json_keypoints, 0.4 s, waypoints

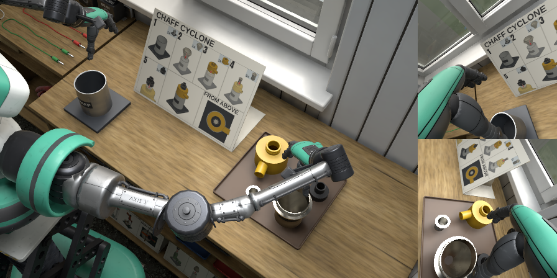R 372 -663 210, -2 0 -100, 72 69 -1, 96, tips 15 -12 123, 23 106 124, 6 106 125, -10 41 66, -21 39 60. L 454 -42 331, 0 0 -100, -100 0 0, 96, tips 15 12 123, 21 -106 124, 4 -106 125, -13 -107 122, -28 -104 102. Base. Camera -296 -750 1262, 52 26 -82, 45 -89 0
{"right": {"points": [373.5, -663.8, 330.1, 329.6, -703.2, 210.6, 413.7, -623.3, 209.7], "thumb": [15.0, -12.3, 123.0], "index": [23.2, 105.5, 124.3], "middle": [6.1, 106.3, 125.3], "ring": [-9.8, 40.5, 66.3], "little": [-21.1, 39.0, 59.9]}, "left": {"points": [454.2, -42.4, 451.4, 396.1, -42.4, 331.5, 512.1, -42.4, 331.4], "thumb": [15.1, 12.0, 123.1], "index": [21.1, -105.7, 124.2], "middle": [4.0, -106.3, 125.3], "ring": [-12.5, -106.9, 121.6], "little": [-28.1, -104.4, 102.2]}, "base": [0.0, 0.0, 0.000]}

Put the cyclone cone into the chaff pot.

{"right": {"points": [355.7, -680.7, 325.7, 314.6, -719.6, 205.0, 399.7, -640.7, 206.4], "thumb": [14.9, -12.0, 123.1], "index": [22.6, 105.6, 124.3], "middle": [5.4, 106.3, 125.3], "ring": [-9.8, 40.5, 66.2], "little": [-20.5, 38.3, 60.4]}, "left": {"points": [454.3, -42.6, 451.4, 396.2, -42.5, 331.5, 512.2, -42.5, 331.4]}, "base": [0.0, 0.3, 0.000]}
